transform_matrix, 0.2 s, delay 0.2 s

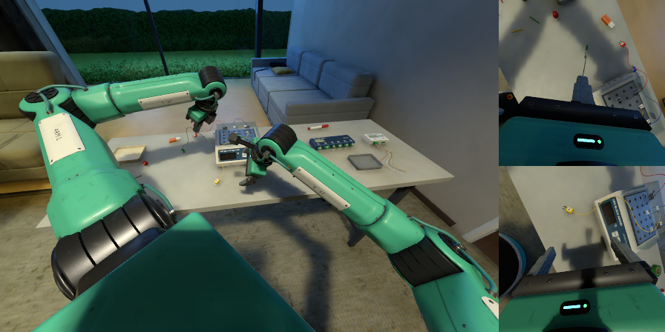R 417 361 123, 6 61 -79, 71 53 47, 110. L 399 599 187, -13 50 -85, 95 30 3, 0. Camera 116 60 513, 54 50 -67, 68 -74 0
right matrix: -0.706 0.706 0.064 0.417 0.589 0.534 0.606 0.361 0.394 0.465 -0.793 0.123; gripper: 0.110
left matrix: -0.265 0.955 -0.133 0.399 0.812 0.296 0.503 0.599 0.520 0.025 -0.854 0.187; gripper: 0.000

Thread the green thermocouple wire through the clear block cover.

right matrix: -0.706 0.705 0.064 0.417 0.589 0.534 0.606 0.361 0.394 0.466 -0.793 0.123
left matrix: -0.260 0.955 -0.142 0.415 0.772 0.294 0.563 0.603 0.580 0.037 -0.814 0.194
